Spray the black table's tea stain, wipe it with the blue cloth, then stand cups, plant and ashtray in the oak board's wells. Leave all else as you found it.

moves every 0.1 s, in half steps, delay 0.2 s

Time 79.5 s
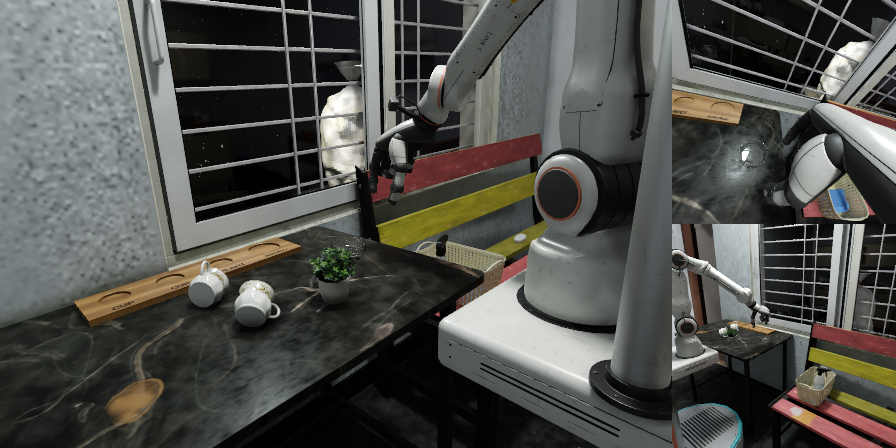C517 R524556511473596498467493594047t522519676i522612678m509562605r486557593l470555584e583443401

R536532541501514511500
R537532542501516511500
R539536546501518511500
R544540552501520513500
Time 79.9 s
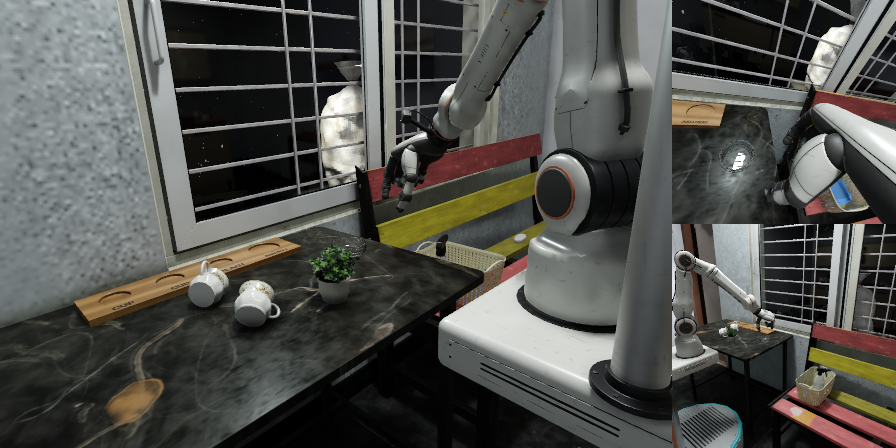C517 R531563520466594499476492597052t522516677i522617678m509562606r486557594l470555585e582444409

R547542555502520514500
R552546560503522516500
R554548565503524516500
R558552568503526516500
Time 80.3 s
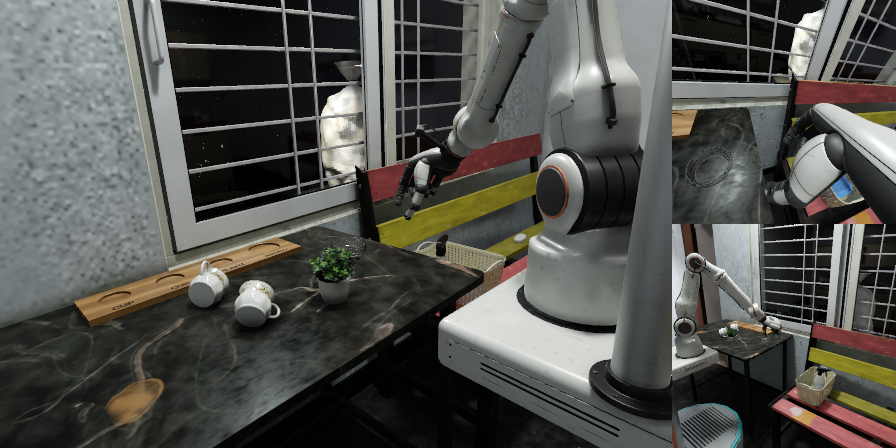C517 R540572531457590504490491599053t522516677i522617678m509562606r486557594l470555585e583447423

R558550568503526516500
R560552567504526518500
R558552568506526517500
R558554568506526517500
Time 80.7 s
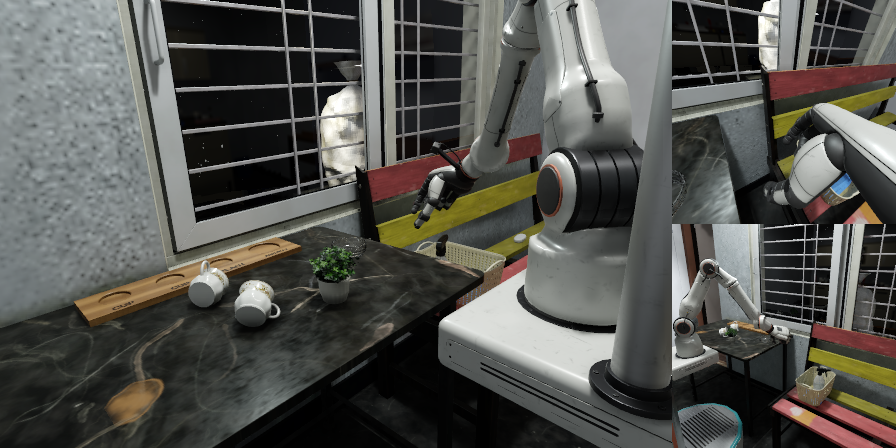C517 R553584549446583515512490599053t522516677i522617678m509562606r486557594l470555585e587457444

R557552566505526515500
R557554566507526515500
R555554567508526516500
R554554565508526516500
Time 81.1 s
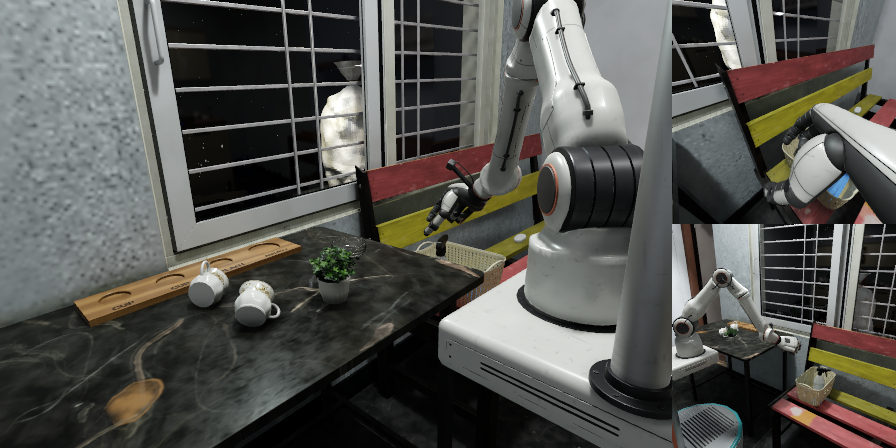C517 R566596564439575527531491595053t522516677i522617678m509562606r486557594l470555585e593471460

R556552564508526516500
R554552565508526516500
R553554568508528516500
R552552564509526514500
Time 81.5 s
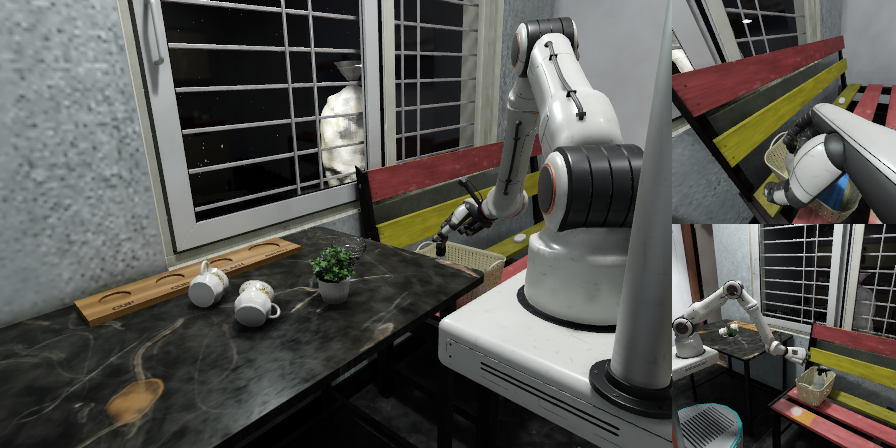C517 R579608580436565541548492587053t522516677i522617678m509562606r486557594l470555585e598487472

R547550560509524514500
R542544553509524514500
R535536543507520510500
R526526532505516506500
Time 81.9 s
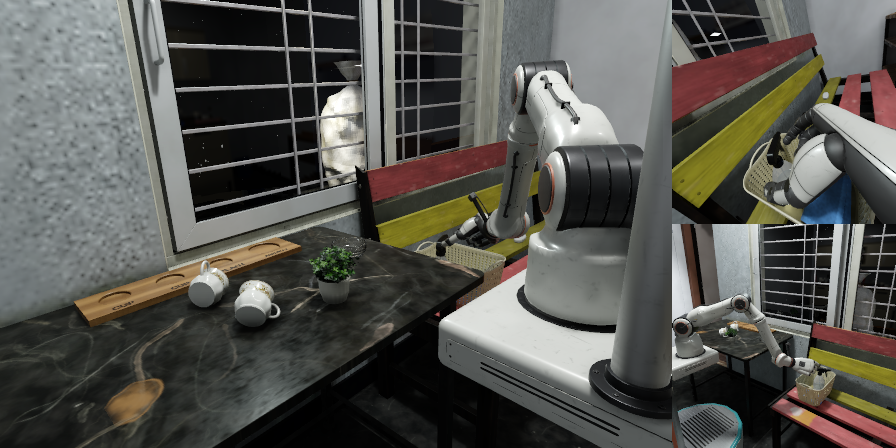C517 R590620595438555555563495577053t522516677i522617678m509562606r486557594l470555585e602505479

R516512521504510505500
R505504511503506503500
R500498504503504501500
hold
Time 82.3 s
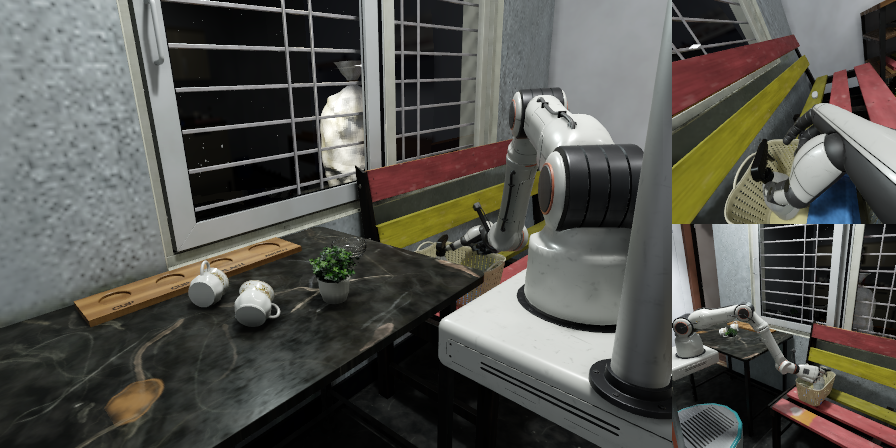C517 R596626601440551562570496571053t522516677i522617678m509562606r486557594l470555585e602512481

hold
hold
hold
hold
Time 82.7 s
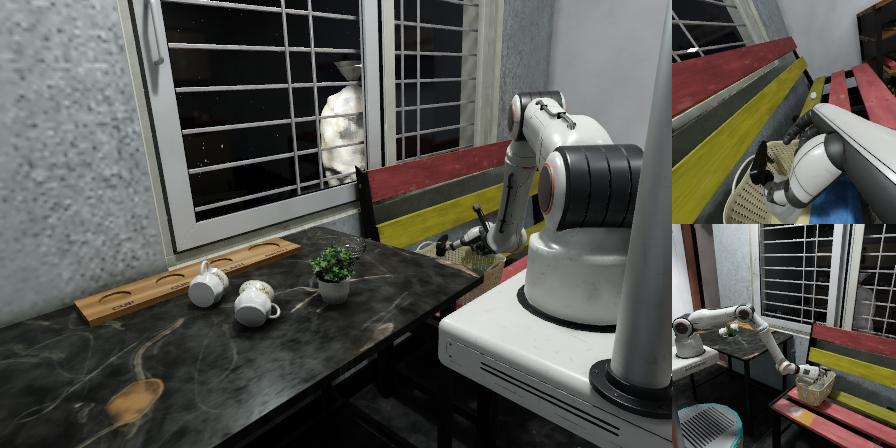C517 R596626602441550563571496570053t522516677i522617678m509562606r486557594l470555585e602513481

R499496498
R499494498
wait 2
R497500499
R487508510
R474518525
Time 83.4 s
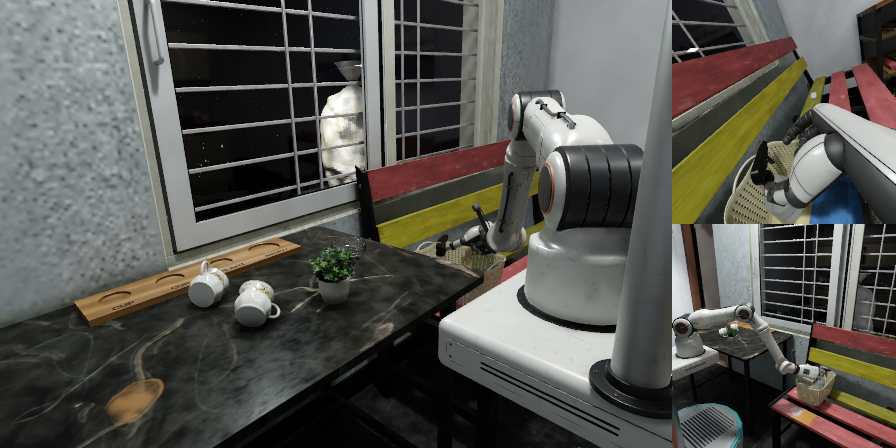C517 R596625602441550563571496570053t522516677i522617678m509562606r486557594l470555585e602513481

R467524533
R463526535500500500500
R466526531
R471524527
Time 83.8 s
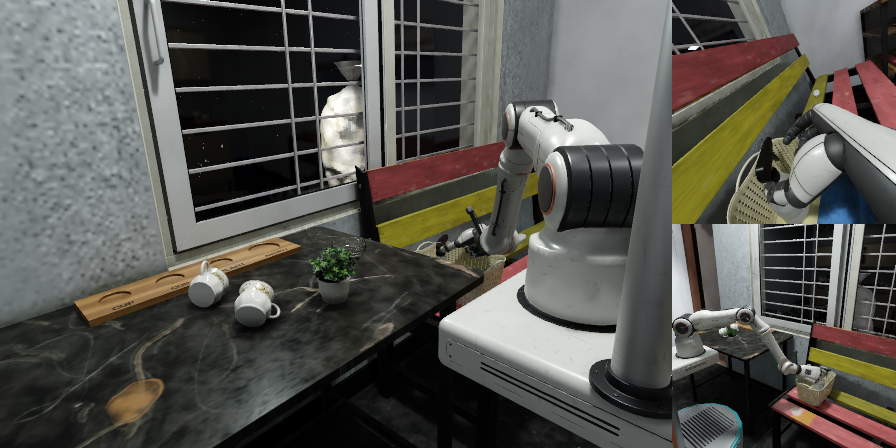C517 R591629607440550563571496570053t522516677i522617678m509562606r486557594l470555585e599518483

R477518522
R483512516t500504500i500497500
R489506509t500506500i500495500
R495502504t500506500i500495500
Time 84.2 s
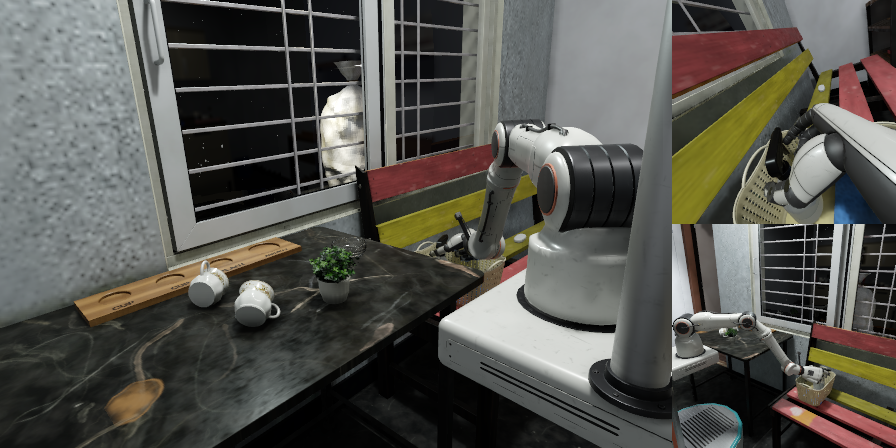C517 R584635613440550563571496570053t522516677i522617678m509562606r486557594l470555585e595528484

Rt499500500i500499500
Rt500504500i500496500m500500498r500501498l500501499
Rt500501500i500498500m501500500r500501500l500501500
Rt500503500i500497500m500500499r500500499
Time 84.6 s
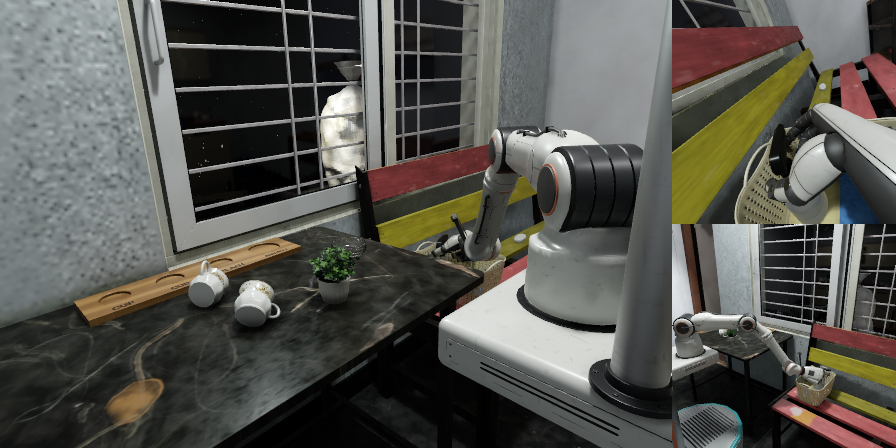C517 R583637615440550563571496570045t521521677i522613678m509562606r486557594l470555585e594530484

Rt500506499i500493499m500500497r500500497l500500498
Rt500505500i500495500m500500501r500499500l500499500
Rt500504500i500501500m500500502r500500501
Rt500499500r500500502
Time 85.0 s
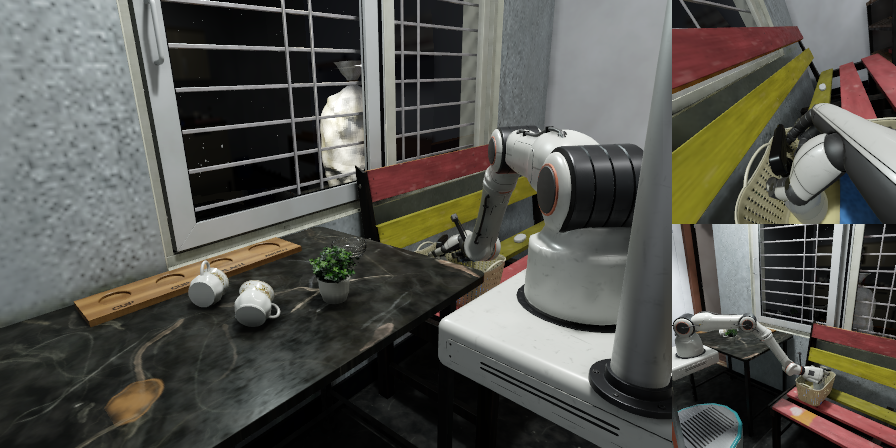C517 R583637615441550563571496570037t521526676i522607678m509562603r486557592l469556583e594530484

Rt500502500i500497500m500500499r500501500
Rt500506499i500491499m500500496r500501497l501501497
Rt501509499i501489499m500499495r500500496l501501496
Rm500500495r500500496
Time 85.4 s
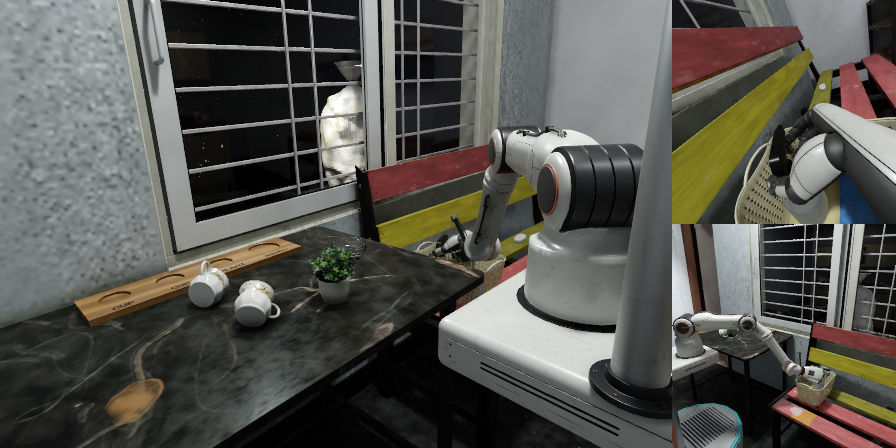C517 R583637615441550563571496570036t521527676i522608678m509562605r486557593l469555584e594530484

Rt501508499i501491499m500500495r500500496l501501496
Rm500500496r500500496
Rm500500496r500501496l501501497
Ri501490499m500500496r500501496l500501497
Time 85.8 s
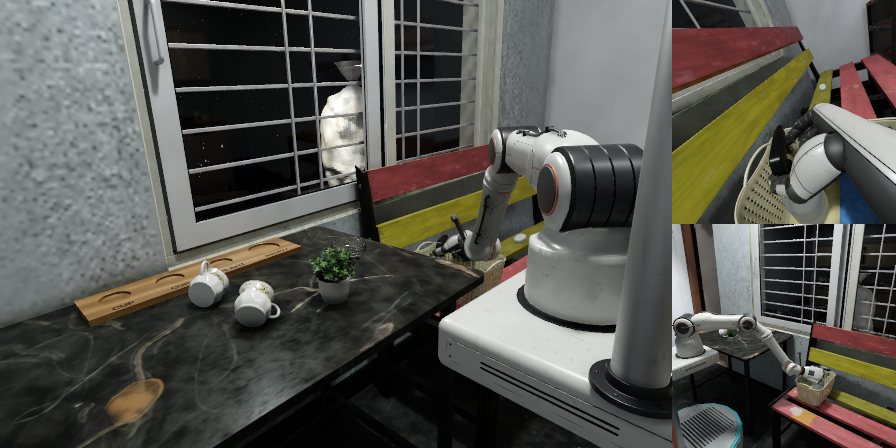C517 R583637615441550563571496570031t521531676i522605678m509562598r486557588l470556580e594530484

R499492498m500500496r499501496l500501497
R499472498m500501496r499501496l500501497
R500448500
R501424502m500502498r500502498l500501498
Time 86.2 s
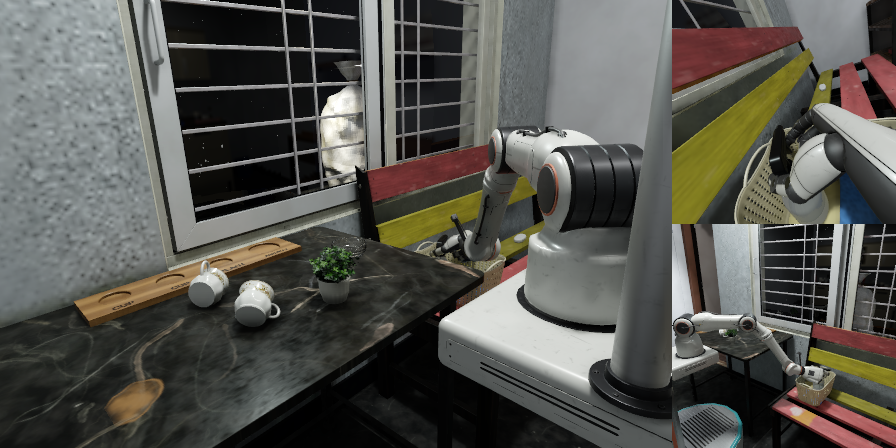C517 R583637615441550563571496570031t521531676i522605678m509562593r486558583l470558575e594530484

R500412500
R500398500
R499394498498496501500m500500499r499502499
R497392495498492501500
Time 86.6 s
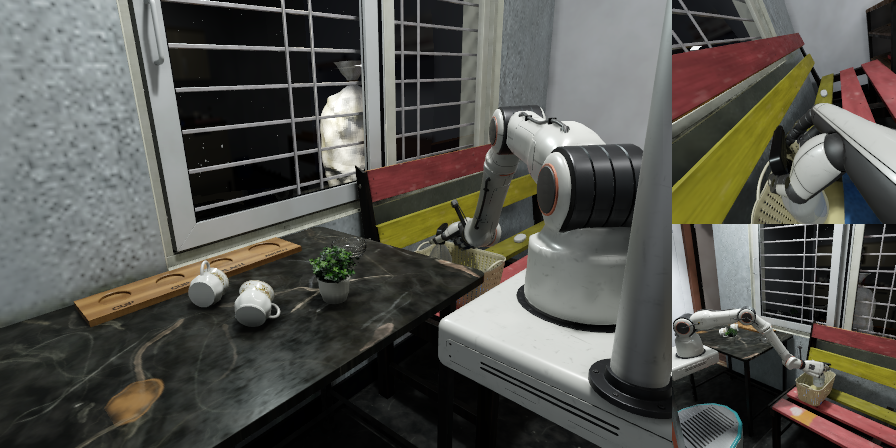C517 R583620615441550564572496570032t521531676i522605678m509564590r486560580l469559573e593513482

R495394489498488501500
R494402483496484500500
R494408478494482501500
R491418471494480501500
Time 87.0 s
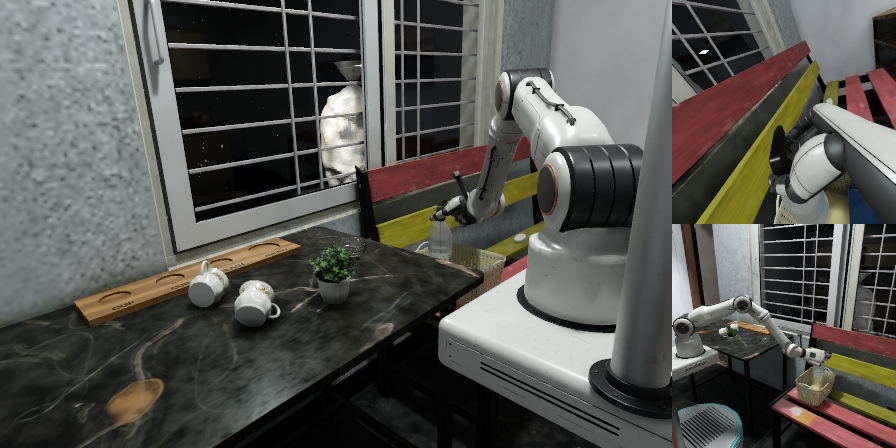C517 R582598614437550559567497574032t521531676i522605678m509564589r485561580l469559572e595495476

R490422463494478501500
R487428458493476499500
R484430452493476499500
R482432447491476500500
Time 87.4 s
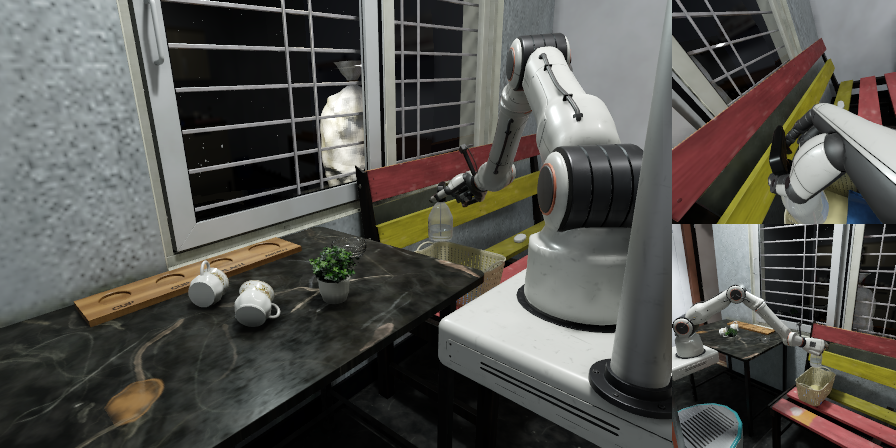C517 R579581607430553548557501582032t521531676i522605678m509564589r485561580l469559572e597482469

R479432439491474500500
R473436431490472498500
R469438424490470498500
R468444416490470498500
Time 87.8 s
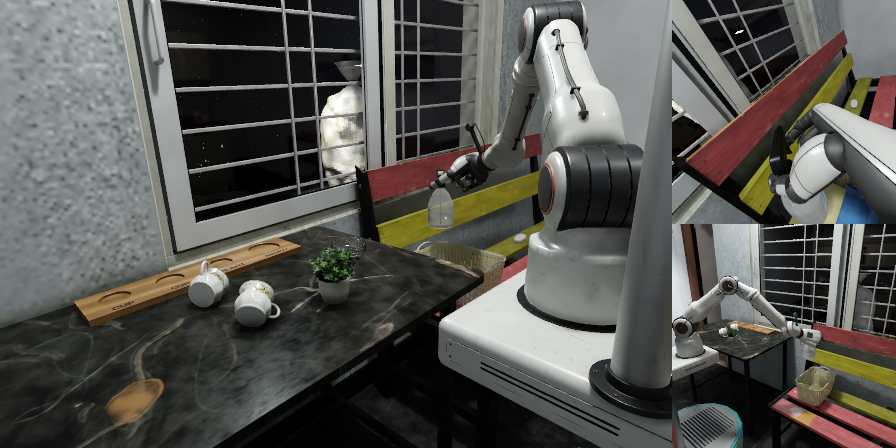C517 R575567594423556532542505591032t521531676i522605678m509564589r485561580l469559572e597470459

R465448410488468497500
R462456408488468497500
R461462406488468497500
R459468402489468496500
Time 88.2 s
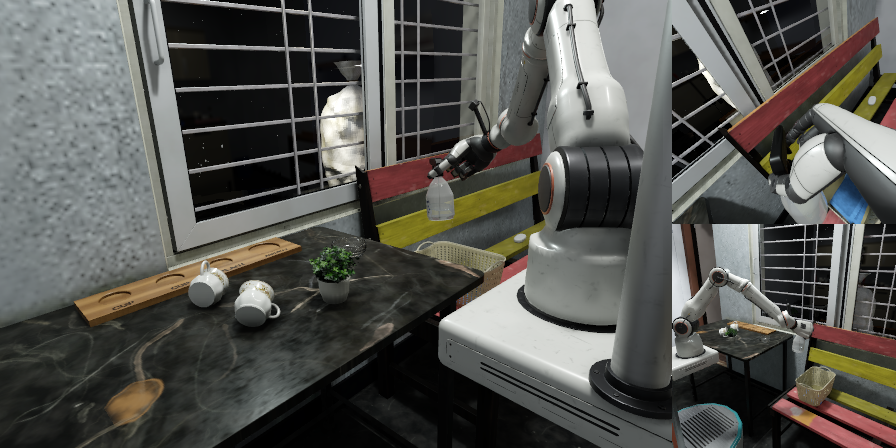C517 R568557577421559515525510596032t521531676i522605678m509564589r485561580l469559572e596463450

R458472398489466496500
R456478399489466496500
R455484402488468497500
R454486400488468497500
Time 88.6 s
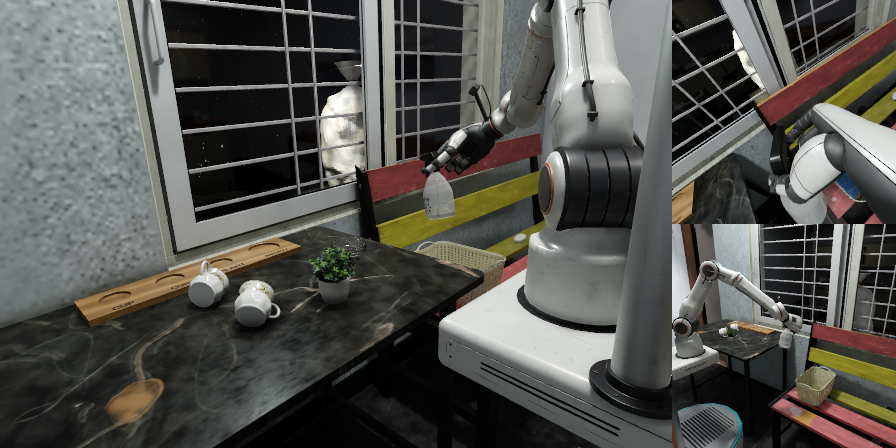C517 R559550553422562491502517599032t521531676i522605678m509564589r485561580l469559572e593454437

R453488398489466496500
R451492399490466493500
R452494401490468493500
R451494404489470494500
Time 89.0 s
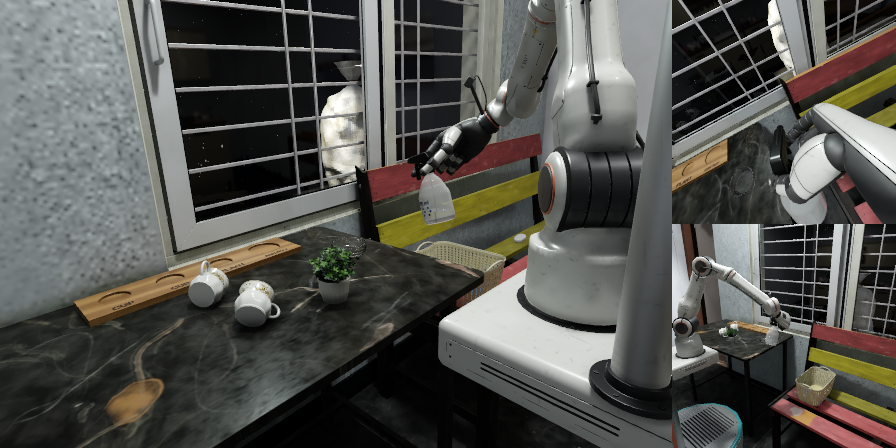C517 R549547530429563470481524595032t521531676i522605678m509564589r485561580l469559572e590449428

R450496402489468494500
R448498403490468493500
R445498400490468493500
R446498402490470493500t502506500i500490498
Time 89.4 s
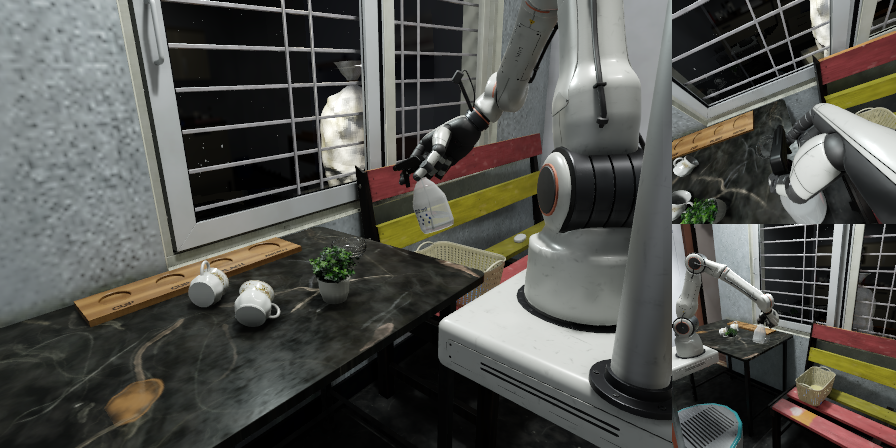C517 R540547510439564454465530589032t521531676i522605678m509564589r485561580l469559572e587447422

R444498402492468493500
R444498402492468493500
R441498402492470493500
R440500404492470493500
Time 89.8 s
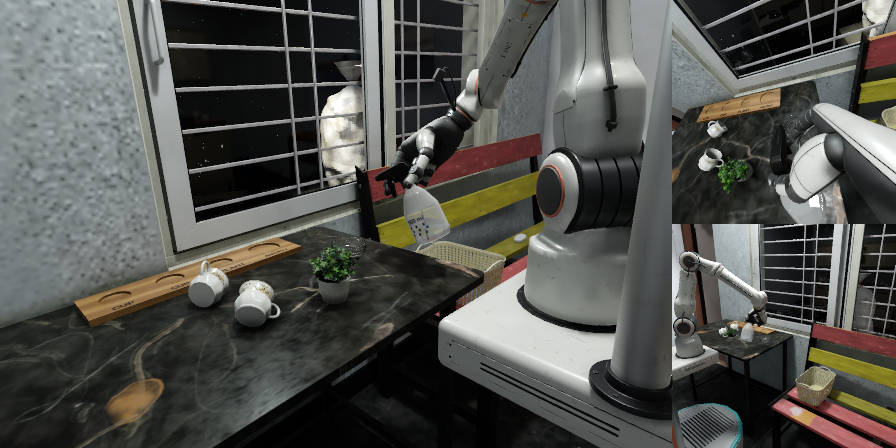C517 R527547485457564437446537575032t522531676i521604678m509564589r485561580l469559572e584444412

R440500404492470493500
R440502404493470490500
R439502405493472490500
R434504405494472492500
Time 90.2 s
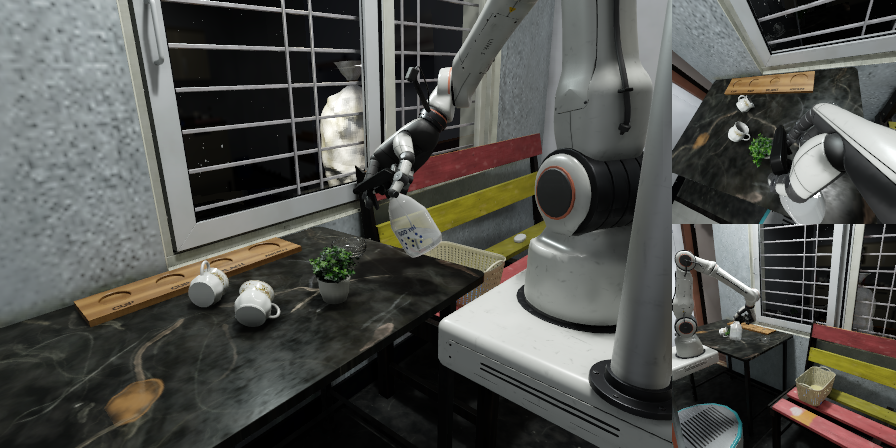C517 R515547464475563426434544560031t522531676i521604678m509564589r485561580l469559572e582444406

R436504409496472491500
R436504409496472491500
R436506409497472493500
R433506408497472493500
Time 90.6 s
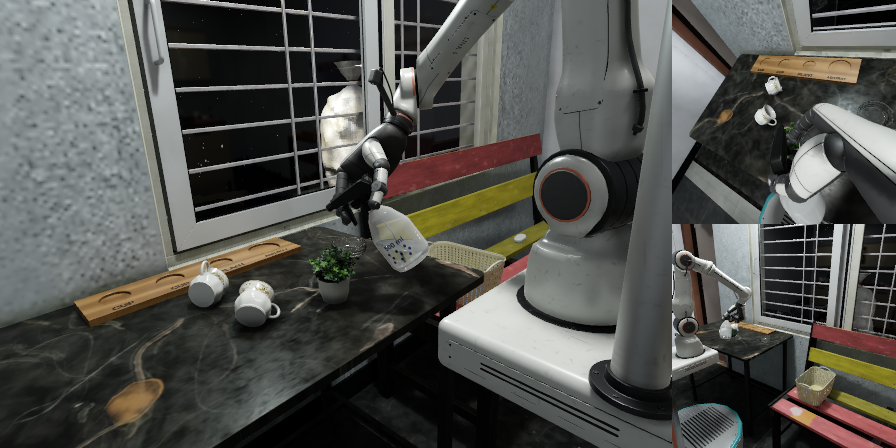C517 R502549442497562421426552543031t522531676i521604678m509564589r485561580l469559572e579444405

R430506407496472491500
R429506409496474491500
R428508410496474491500
R431508417497474493500
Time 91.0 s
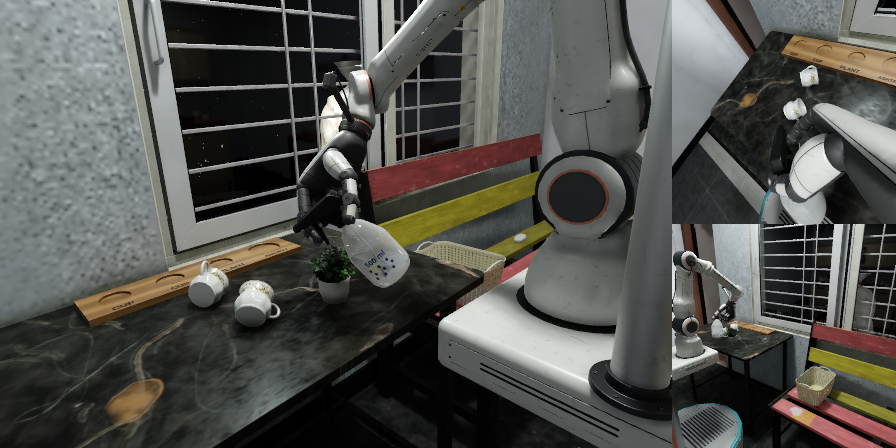C517 R489550422519559422422558525031t522531676i521604678m509564589r485561580l469559572e571445408

R436508424498478492500
R450508439499484494500
R465506457498488496500
R479502474499494498500
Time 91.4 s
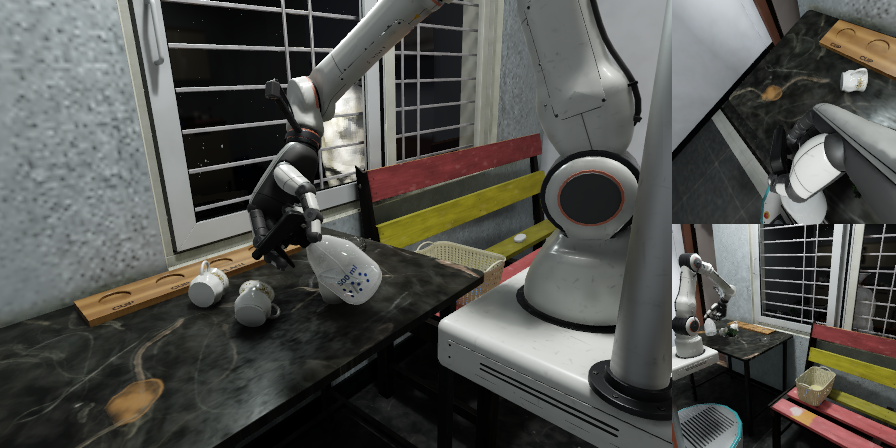C517 R477552406536556426423563510031t522531676i521604678m509564589r485561580l469559572e561447410

R490500487500498500500t500505499
hold
hold
hold
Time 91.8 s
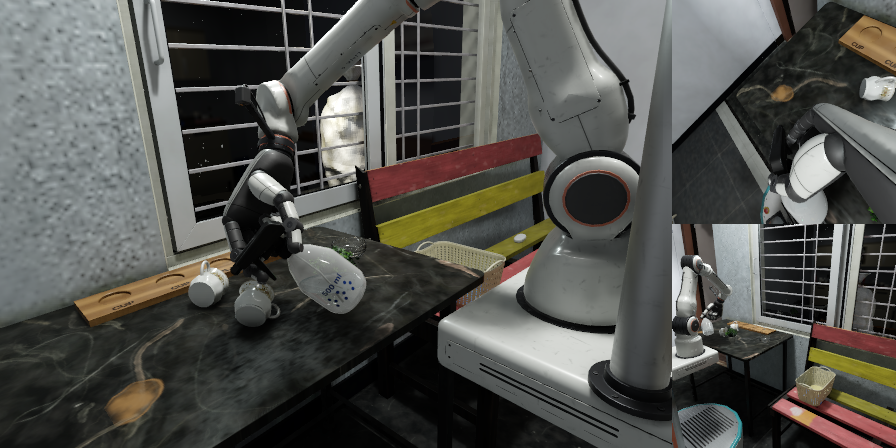C517 R471553400542555428423564505031t521531676i521604678m509564589r485561580l469559572e555449410

hold
hold
R505498502
hold
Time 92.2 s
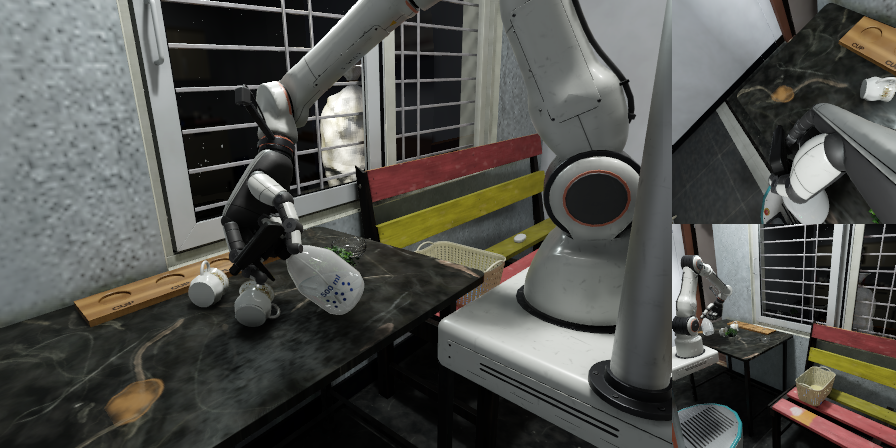C517 R471553400542555428423564505031t520531676i521604678m509564589r485561580l469559572e555449410

hold
R503498501
hold
Rt502506499
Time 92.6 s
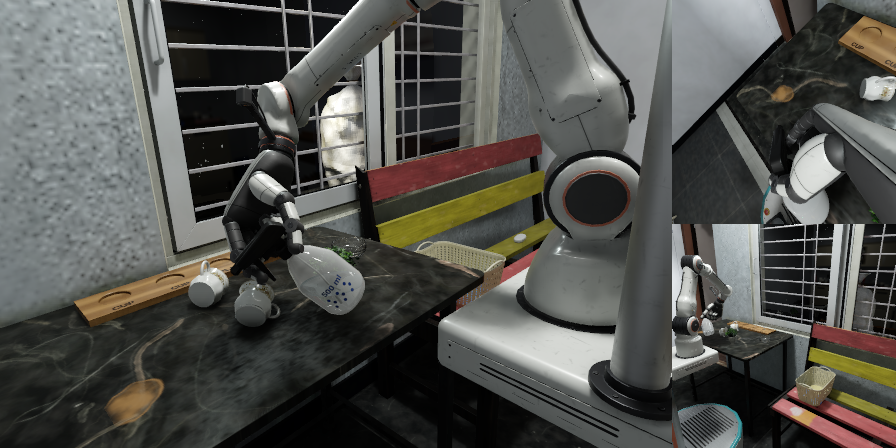C517 R472553400542555428423564505031t520531676i521604678m509564589r485561580l469559572e555449410

Rt503512498i502485497m500500501
Rt503514498i502482496
Rt503515498i502481496
Ri502482496m500500499
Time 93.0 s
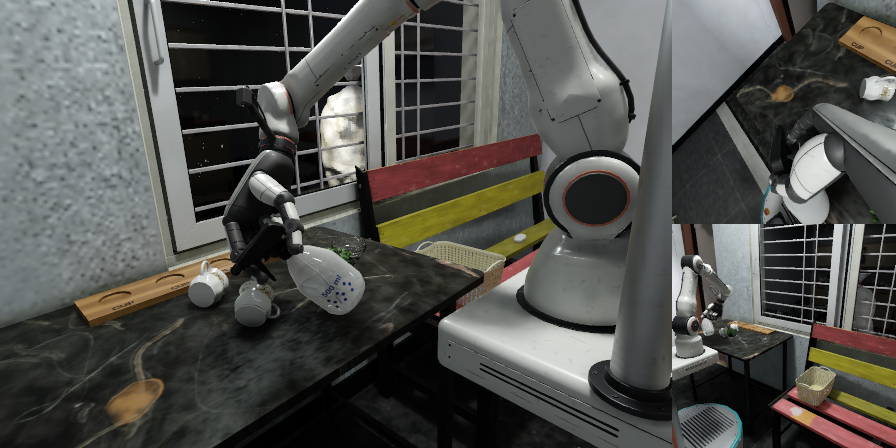C517 R472553400542555428423564505030t520533675i521603678m509564589r485561580l469559572e555449410

Ri502482496
hold
hold
hold
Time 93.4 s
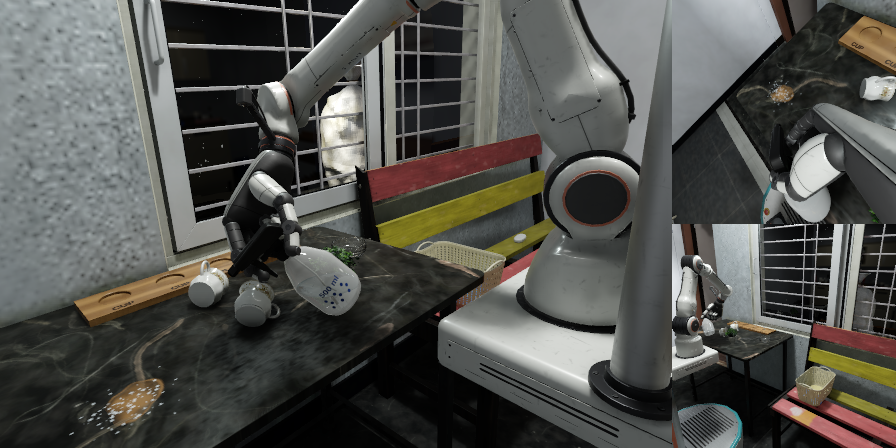C517 R472553400542555428423564505024t521537675i521600677m509564589r485561580l469559572e555449410

hold
R507472515509506505500t501509498i502485497
R512446530516514510500t501507499i502487498
R518432544519520513500t501505499i501489498
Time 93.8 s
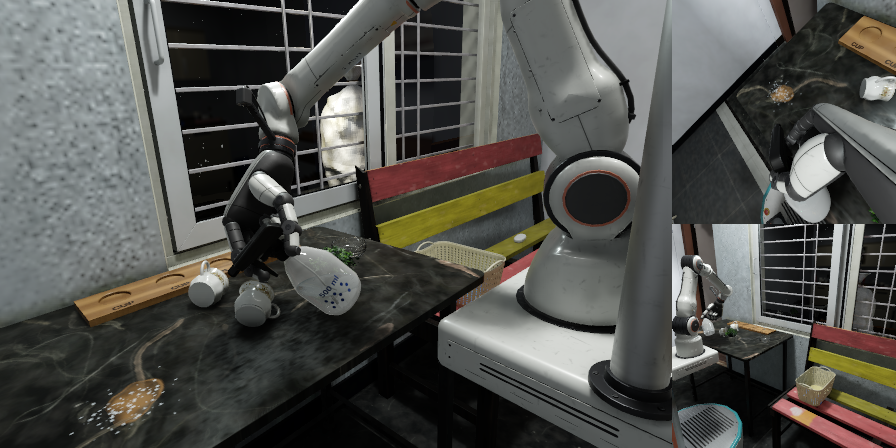C517 R472553400542555428423564505024t521537675i521600677m509564589r485561580l469559572e555449410

R520436553519524513500t501505500i501489498
R522440562521528512500t501504500i501489498
R526446570521530512500
R526454576518530511500i501490498
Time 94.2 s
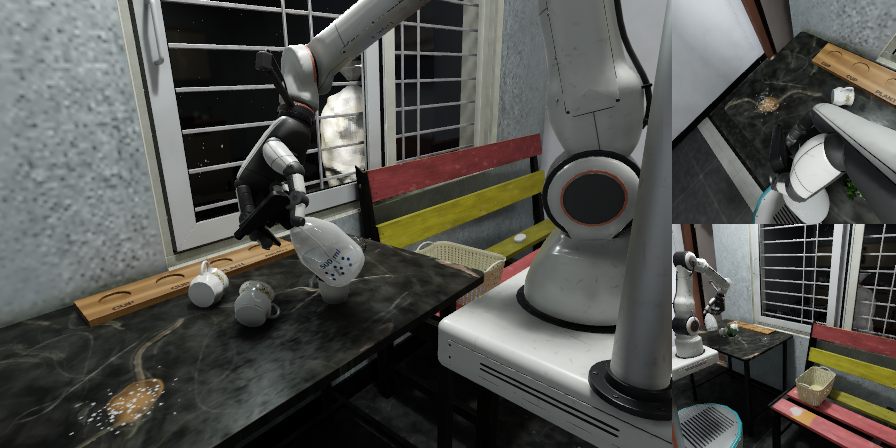C517 R474540411522569431420553527027t521534676i521602678m509564589r485561580l469559572e576444401

R527462578518530509500
R528468580517532508500
R530468583517534508500
R531474587514534507500t501507499
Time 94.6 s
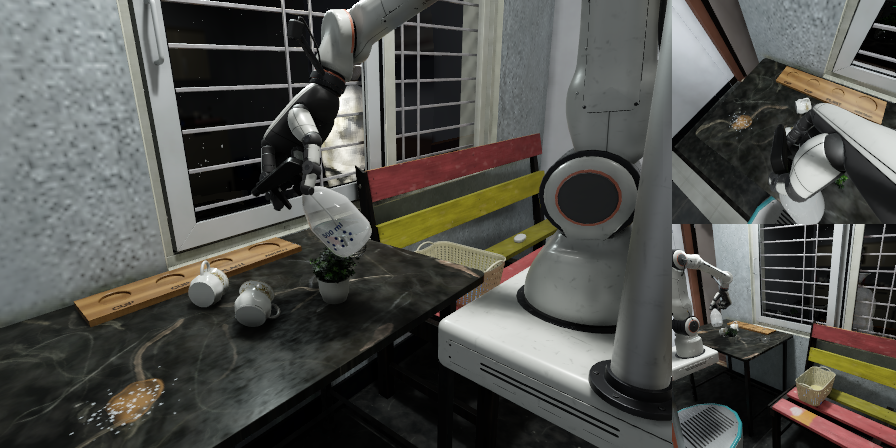C517 R477532426502578437424542549029t521533676i521603678m509564589r485561580l469559572e586443395

R532478589513536505500
R533482591513536505500
R534482592513536505500
R537486595513536505500
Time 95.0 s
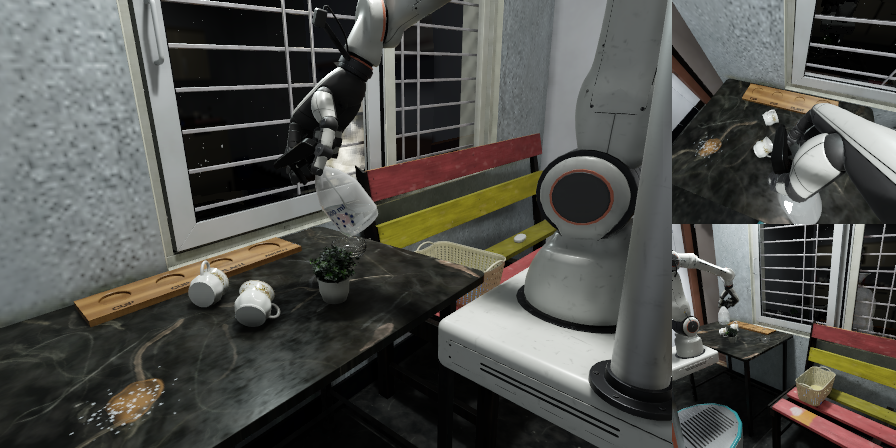C517 R483526447479584449440530574029t522533676i521603678m509564589r485561580l469559572e594444387

R538490597512536503500
R540492596511536504500
R541494598511536504500t499506499i502490498
R543496599511536504500
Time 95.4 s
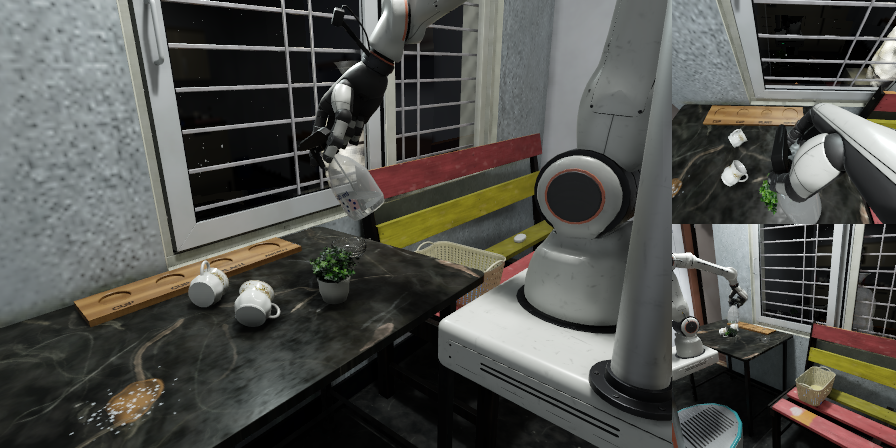C517 R489524466464586462459522588029t522532676i521603678m509564589r485561580l469559572e594444384

R545496598511536504500
R548498599509536505500
R548500599509534505500
R548500595509532505500
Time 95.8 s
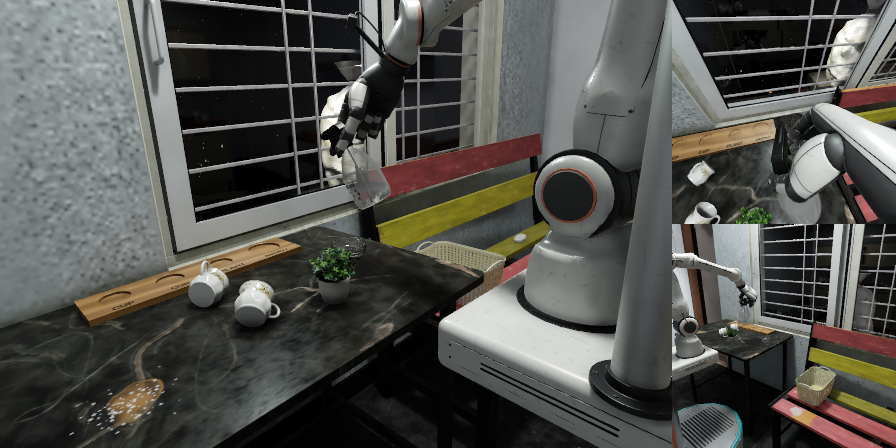C517 R498523489452585479483515597031t521532676i522603678m509564589r485561580l469559572e592444385

R551500596509532505500
R552500597510532507500
R553502595510530507500
R554502594510530507500
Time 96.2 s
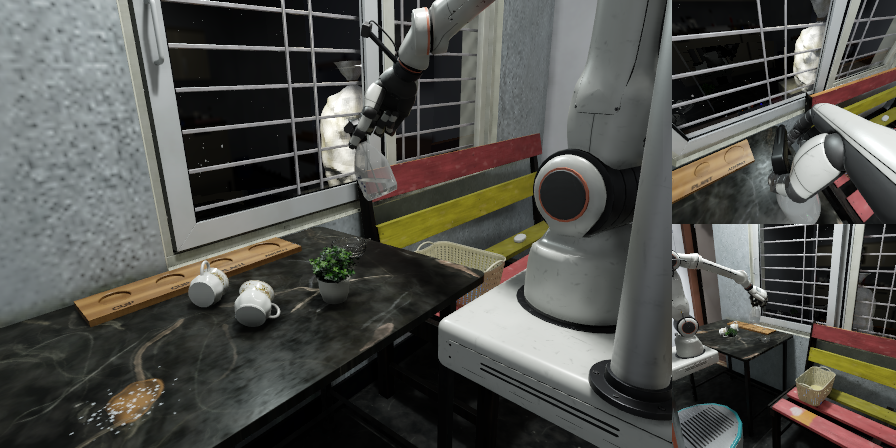C517 R509522513444583498509509599031t521531676i522604678m509564589r485561580l469559572e587443391

R555502591510528507500
R557504590510528507500
R560506591510528507500
R559508590510526507500
